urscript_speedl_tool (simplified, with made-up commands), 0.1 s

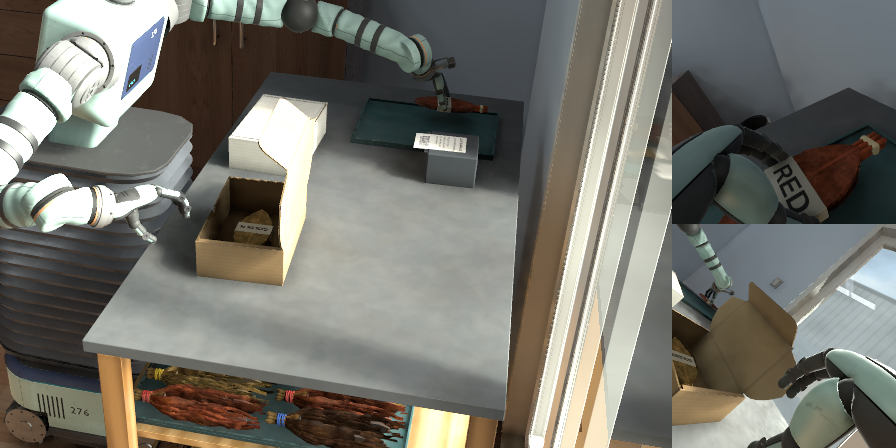R -244 804 1319, 50 82 27, 72 -57 40, 55, tips 12 5 105, 18 73 105, 3 73 105. L 313 925 2157, 42 90 -5, -13 0 -99, 58, tips 13 -6 105, 18 -77 106, 4 -77 105. Base. Camera 982, 2 51 86, 100 -4 0

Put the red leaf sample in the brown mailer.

right: speedl(in_tool([0.000, 0.000, 0.000, 0.00, 0.00, 0.00]), a=5)
right: rq_move(81)
right: set_thumb([0.000, 0.000, 0.000])
right: set_index([0.000, 0.000, 0.000])
right: set_middle([0.000, 0.000, 0.000])
left: speedl(in_tool([-0.023, 0.002, -0.105, 0.00, 0.00, 0.00]), a=5)
left: rq_move(117)
left: set_thumb([0.000, 0.000, 0.000])
left: set_index([0.000, 0.000, 0.000])
left: set_middle([0.000, 0.000, 0.000])
set_base([0.000, 0.000, 0.00])
